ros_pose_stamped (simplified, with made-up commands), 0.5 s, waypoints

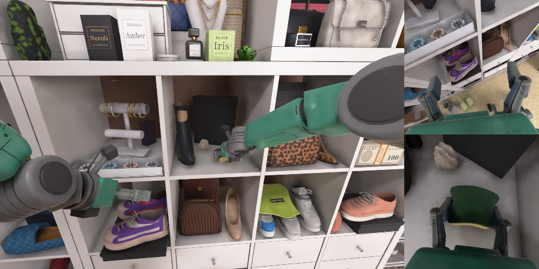R 783 -73 248, 77 15 -62, 19 -98 0, 71. L 485 215 291, 75 -13 -65, -17 -98 0, 116. Base. Head 2 20. Camera 135 2 581, 94 3 -35, 3 -100 0
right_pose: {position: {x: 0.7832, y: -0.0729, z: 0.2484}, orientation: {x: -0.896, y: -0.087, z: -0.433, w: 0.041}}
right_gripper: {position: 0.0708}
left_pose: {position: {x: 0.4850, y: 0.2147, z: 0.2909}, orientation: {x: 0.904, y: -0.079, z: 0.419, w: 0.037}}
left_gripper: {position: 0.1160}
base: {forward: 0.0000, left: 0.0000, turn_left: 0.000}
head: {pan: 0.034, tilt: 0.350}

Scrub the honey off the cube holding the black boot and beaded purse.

right_pose: {position: {x: 0.7475, y: -0.0497, z: 0.2454}, orientation: {x: -0.895, y: -0.100, z: -0.432, w: 0.047}}
right_gripper: {position: 0.0700}
left_pose: {position: {x: 0.4854, y: 0.2166, z: 0.2902}, orientation: {x: 0.904, y: -0.079, z: 0.419, w: 0.037}}
base: {forward: 0.0004, left: 0.0003, turn_left: 0.001}
head: {pan: 0.031, tilt: 0.350}
